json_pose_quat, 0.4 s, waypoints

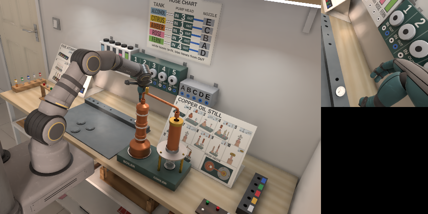R 624 51 976, -1 1 -100, 84 54 0, 44, tips 13 11 105, 20 67 105, 5 68 105. Base. Camera -289 -685 1590, 73 48 -49, 59 -80 9
{"arm": {"position": [0.624, 0.051, 0.976], "rotation": [0.006, -0.478, -0.878, -0.003], "gripper": 0.044, "thumb": [0.013, 0.011, 0.105], "index": [0.020, 0.067, 0.105], "middle": [0.005, 0.068, 0.105]}, "base": [0.000, 0.000, 0.000]}

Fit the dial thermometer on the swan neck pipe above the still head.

{"arm": {"position": [0.637, 0.080, 0.835], "rotation": [0.000, -0.459, -0.889, 0.001], "gripper": 0.043, "index": [0.020, 0.068, 0.105]}}
